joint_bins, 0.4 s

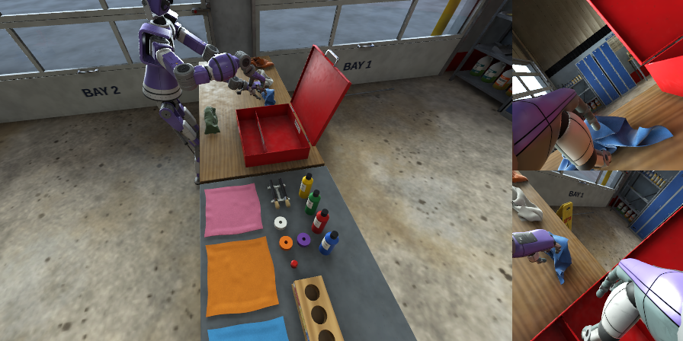R joints 82 68 -66 91 82 -64 2, 512 -351 1073, -9 -3 -100, 94 33 -10, 32, tips 15 14 124, 15 79 125, 6 43 74, -10 40 66. L joints 69 -11 -94 52 -12 -64 100, 591 -149 918, 52 0 -85, -85 0 -52, 22, tips 15 -21 124, 16 -72 126, 6 -43 75, -10 -40 66. Torso joints 520. Base. Camera 312 -1496 1734, 10 64 -76, 98 -18 -2

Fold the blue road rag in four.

128 128 128 128 128 128 128 86 128 128 128 128 128 128 128 128 128 128 128 128 128 121 129 111 127 138 130 57 128 128 128 128 128 128 128 128 128 128 128 128 128 128 128 128
